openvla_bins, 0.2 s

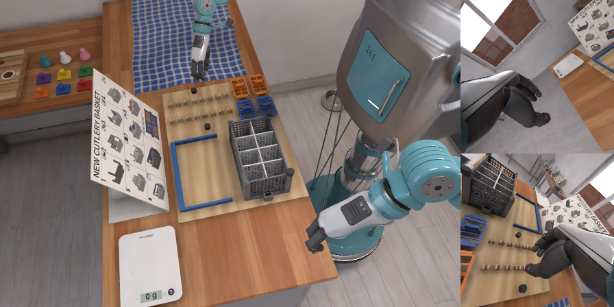R -95 -289 1260, 6 56 82, -35 79 -51, 29, tips 15 24 125, 21 69 125, 4 69 125. L 186 152 652, 5 56 83, 94 -30 15, 40, tips 15 -19 124, 21 -74 125, 4 -74 125. Base. Camera 1027, -5 -56 -83

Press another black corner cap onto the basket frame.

107 126 154 130 154 167 78 128 128 128 128 128 128 128 128 128 128 128 128 128 128 128 106 128 128 128 128 128 128 128 128 128 128 128 128
